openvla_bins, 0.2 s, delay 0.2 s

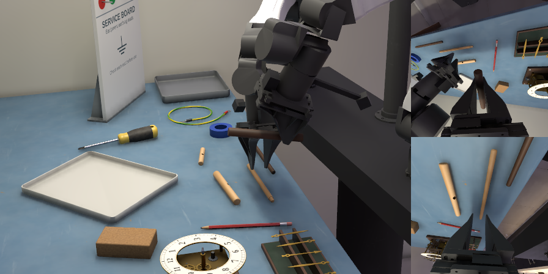R 111 56 1438, 9 100 3, 97 -9 21, 27. L 152 -1 1269, -39 74 54, 3 60 -80, 15. Camera 672, -4 -92 -39

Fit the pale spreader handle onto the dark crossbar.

128 128 128 128 128 128 92 128 128 128 128 128 128 36
